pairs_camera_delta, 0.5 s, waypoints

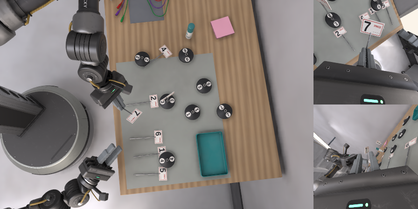R -138 147 888, 65 -75 -15, 56 34 75, 22. L -123 4 912, 25 53 81, -63 73 -28, 3. Camera 1037, 0 -15 -99

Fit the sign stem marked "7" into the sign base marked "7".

R: position x=+13 y=-13 z=-3 grip=-3 | L: position x=+9 y=+68 z=-20 rotation rx=-3.0 ry=+8.6 rz=+14.3 grip=-3
